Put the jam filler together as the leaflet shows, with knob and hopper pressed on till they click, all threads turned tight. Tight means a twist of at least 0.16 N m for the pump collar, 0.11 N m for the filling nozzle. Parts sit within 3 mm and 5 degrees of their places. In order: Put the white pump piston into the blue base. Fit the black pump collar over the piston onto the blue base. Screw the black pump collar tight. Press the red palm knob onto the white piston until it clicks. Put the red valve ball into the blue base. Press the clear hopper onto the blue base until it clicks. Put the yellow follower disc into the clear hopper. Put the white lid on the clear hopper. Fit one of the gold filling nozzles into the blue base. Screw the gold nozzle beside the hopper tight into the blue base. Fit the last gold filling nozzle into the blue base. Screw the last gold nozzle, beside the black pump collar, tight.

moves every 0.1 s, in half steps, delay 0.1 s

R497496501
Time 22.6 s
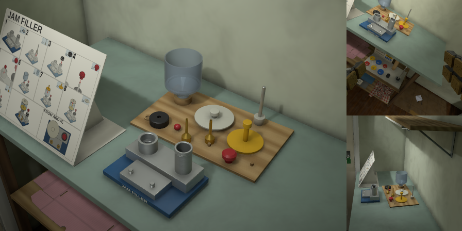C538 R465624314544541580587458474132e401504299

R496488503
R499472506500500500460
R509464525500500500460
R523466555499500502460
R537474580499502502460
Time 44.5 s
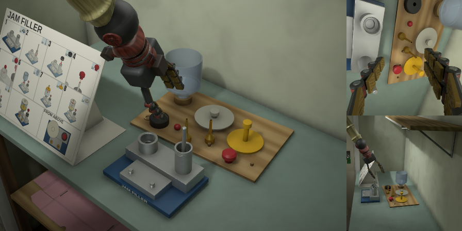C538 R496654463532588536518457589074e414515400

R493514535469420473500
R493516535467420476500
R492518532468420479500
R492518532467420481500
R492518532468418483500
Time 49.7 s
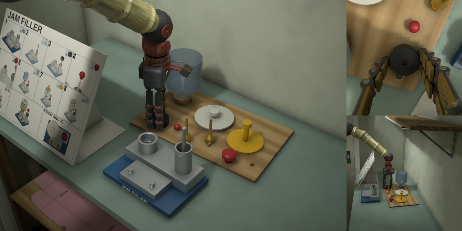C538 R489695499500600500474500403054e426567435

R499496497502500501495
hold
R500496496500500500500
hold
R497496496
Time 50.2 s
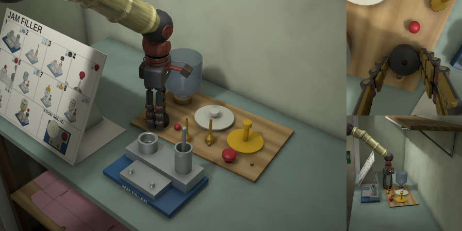C538 R489695499500600500474500403054e427567435

hold
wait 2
R499482497
R498464495
R499440484500498500500
R501424469500494500500
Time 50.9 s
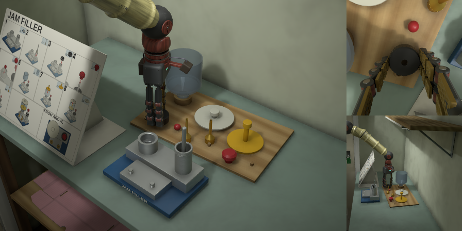C538 R489689498500600500474500403054e426561434

R503418447500490500500
R505420430499486502500
R503428420498484504500
R505432417499484502500
R504436414499486502500
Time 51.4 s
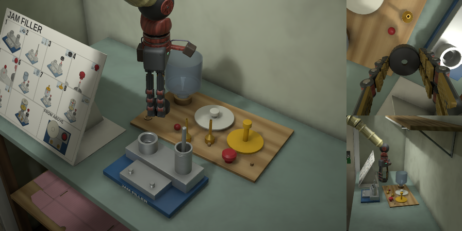C538 R490671483500600501485501401054e425542426

R506438411499486502500
R506442411497484501500
R506446408497484501500
R506448406497484501500
R506452406499486502500
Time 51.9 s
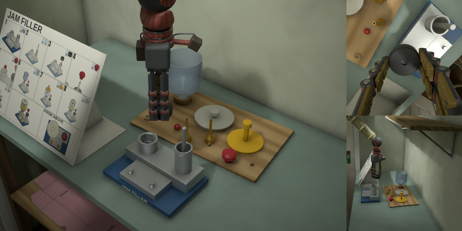C538 R492655457500600500501500400054e422521408

R506458411499488502500
R505470421499490502500
R503492447
R501510476
R501512494
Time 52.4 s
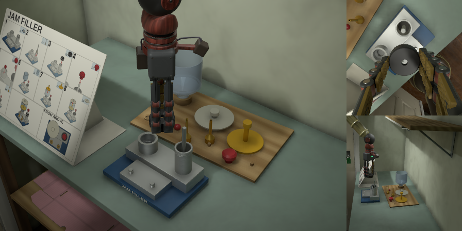C538 R493650440499600501508501400054e422515399

R500504500498500499500
hold
hold
hold
hold
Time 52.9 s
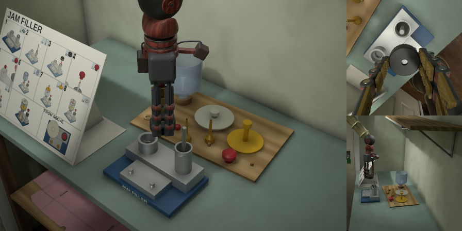C538 R493651440499600500508500400054e422515399

hold
R500498500
hold
hold
hold
R510496498
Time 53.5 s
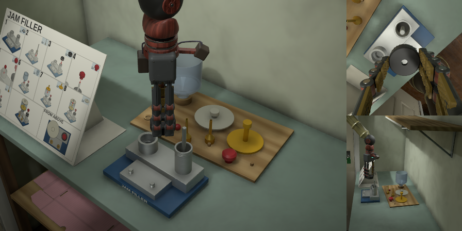C538 R494651441499600500508500400054e422515400

R524496501
R542496502501500498500
R551498502
R542506502
R525518500501500498500
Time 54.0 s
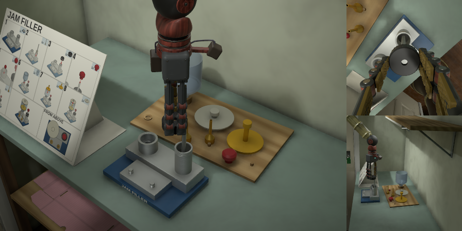C538 R503651442500600500508500400054e428521400

R510522498
R501518498
R496512498
R496508498
R498508499
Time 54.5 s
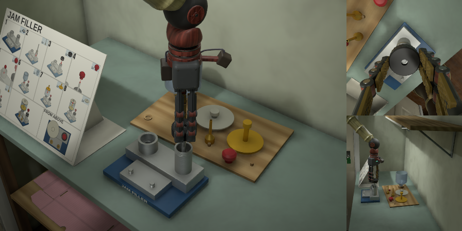C538 R505657442501600500508500400054e430524401

R498512499
R498518499
R498522499
R496526498
R497526496
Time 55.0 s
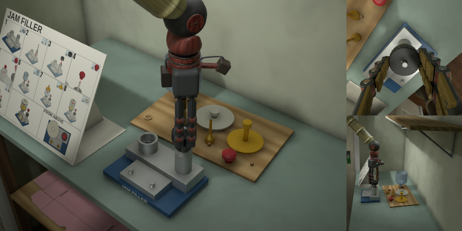C538 R505662442500600500508500400054e432528402

R497520496
R497514496
R498508499
R498508499
R498508499
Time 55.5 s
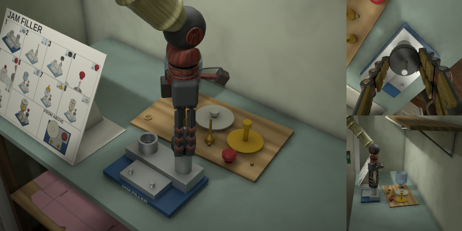C538 R505668442500600500508500400054e433531403

R499508497
R499504497
R498502499500508500500
R498502499500544500500
R498502499501584498500
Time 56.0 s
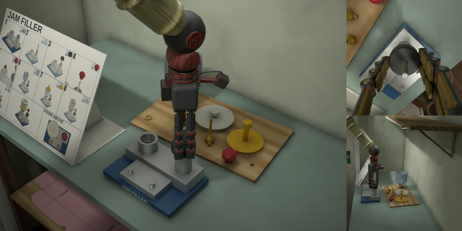C538 R505669442501600500502500400054e433532403

R498502499501604498500
R497502496502608501500
R497502496502608501500
R497502496503608499500
R496502495501610498500
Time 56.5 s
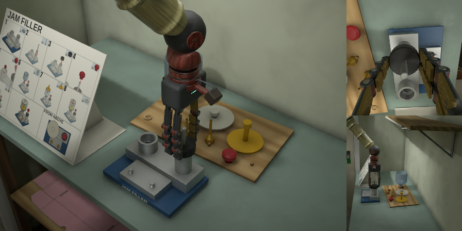C538 R505669442500600500420500440054e433532403

R496502495501610498500
R496502495501608498500
R496502495501608498500
R493500496501608498500
R493500496501608498500
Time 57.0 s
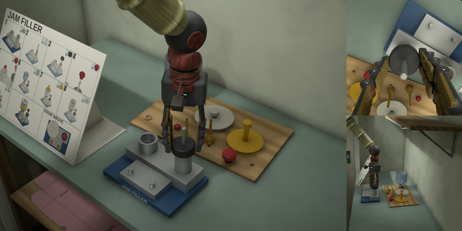C538 R506670442500600500406500535054e433532403

R493500496500608500500
R493500496500610500500
R492500498500610500500
R492500498500608500500
R492500498500608500500
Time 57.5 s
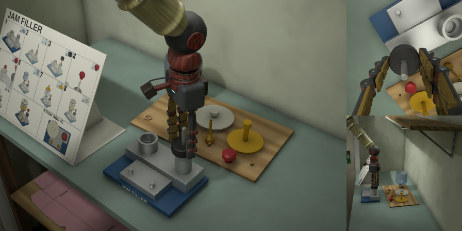C538 R506670442501600500479500598054e433531403

R491500500500608500500
R491500500502608501500
R493500501502608501500
R493500501502608501500
R493500501502608501500
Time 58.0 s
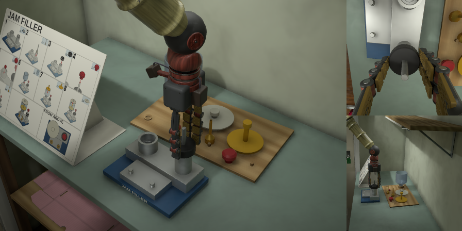C538 R506670442501600500563500578054e433531403

R495500502503610499500
R495500502503610499500
R495500502501608498500
R495500502501608498500
R496498503501608498500
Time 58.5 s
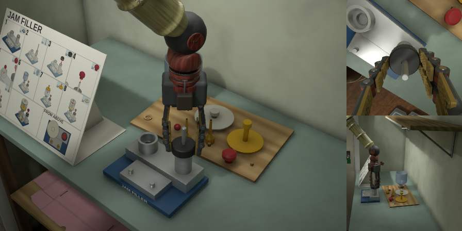C538 R505670442500600500598500480054e434532403

R496498503501600498500
R497498501501564498500
R497498501501526498500
hold
hold
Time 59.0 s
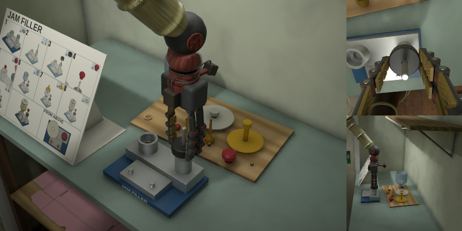C538 R505670442500600500570500429054e434532403

R497498501501500498512
hold
hold
hold
hold
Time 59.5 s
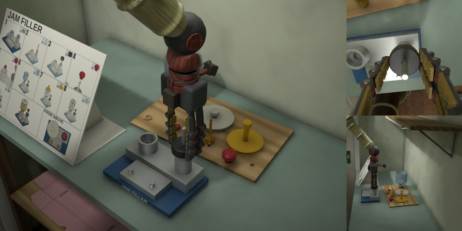C538 R505670442500600500570500429059e434532403

hold
R497496496500492500500
R497496496500456500500
R499496497500416500500
R498496499500396500500
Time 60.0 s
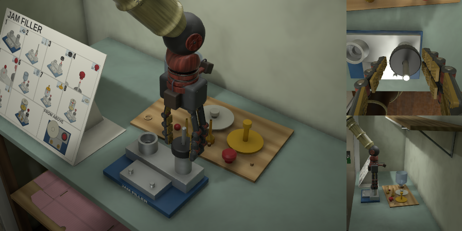C538 R505670442501600500589500454066e434531403

R498498499500390500500
R498498499500390500500
R499496497500392500500
R499494497500392500500
R499496497500392500500
